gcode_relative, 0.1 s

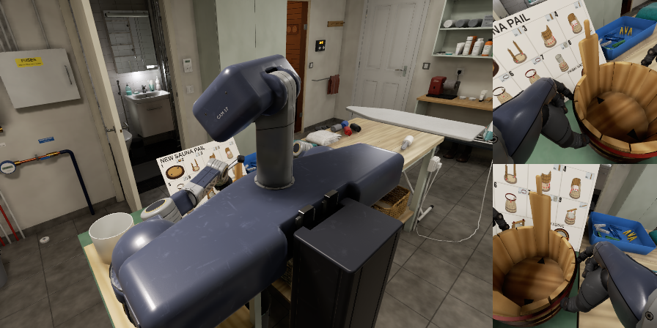R 528 -464 1012, 11 38 -92, 97 -26 1, 49, tips 13 4 124, 14 91 125, 6 44 72, -10 41 64, -21 39 58. L 576 -289 1012, -10 -37 -92, -97 25 0, 48, tips 13 -3 124, 13 -90 125, 7 -44 73, -10 -40 65, -21 -39 58. Base. Camera -252 287 1645, 70 -56 -45, -64 -77 -4

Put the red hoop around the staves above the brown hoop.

T1 G91 G1 X-0.4 Y-4.0 Z1.0 A0.0 B0.0 C0.0 S47.3
T1 M100 (index) 0.0 2.0 0.0
T2 G91 G1 X0.5 Y3.8 Z1.0 A0.0 B0.0 C0.0 S47.6
T2 M100 (thumb) -0.7 1.3 -0.3
T2 M100 (index) -0.3 -1.2 -0.3
